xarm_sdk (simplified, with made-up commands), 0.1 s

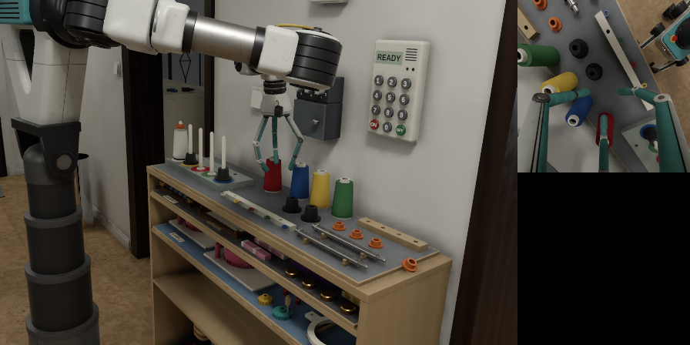R 544 -213 126, 10 -2 -99, -25 97 -4, 63, tips 0 -38 199, 33 19 199, -33 19 199. Base. Camera -459 -1007 477, 73 63 -28, 66 -75 3
arm.set_servo_cartesian([544.3, -212.7, 126.3, -177.5, 5.3, -165.0])
arm.set_gripper_position(305)
arm.move_thumb(0.0, -37.7, 199.0)
arm.move_index(32.7, 18.8, 199.1)
arm.move_middle(-32.8, 19.1, 199.2)
base.move(0.0, 0.0, 0.0)

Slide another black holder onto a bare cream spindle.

arm.set_servo_cartesian([540.4, -260.7, 101.0, -177.1, 5.2, -162.4])
arm.set_gripper_position(307)
arm.move_thumb(0.0, -37.1, 199.0)
arm.move_index(32.6, 18.8, 198.9)
arm.move_middle(-32.7, 18.8, 199.1)
base.move(0.1, 0.0, 0.0)
